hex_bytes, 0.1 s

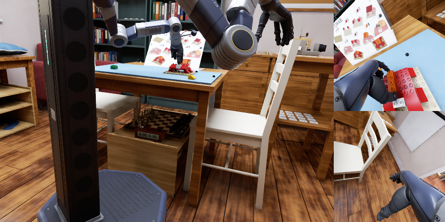R 360 -17 845, 0 100 0, 91 0 42, 96, tips 15 -12 123, 21 106 124, 4 106 125, -13 107 122, -28 104 102. L 83 131 1381, 6 100 -5, -17 -4 -99, 40, tips 15 -11 124, 19 -87 125, 6 -45 62, -10 -43 56, -22 -42 51. Base. Camera 912, 2 30 96, 100 -5 0

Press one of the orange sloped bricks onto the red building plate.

8027F97FC80080080000080080080080080080080080080080080080080080080080780B78F8008008008E27FF8188008017ED804800800800800800800800800800800800800
